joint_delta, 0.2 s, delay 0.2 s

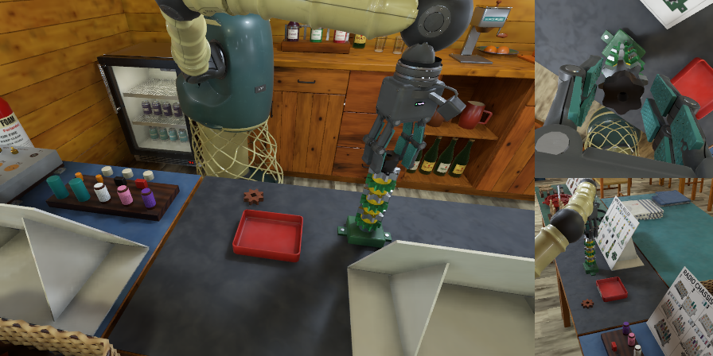R joints 126 28 46 63 -50 -84 -131, 925 -293 224, -1 1 -100, -47 -88 0, 56. Torso joints 480. Camera 1096 -759 500, -60 53 -60, 66 75 0

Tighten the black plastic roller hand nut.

R494503513499490493388444
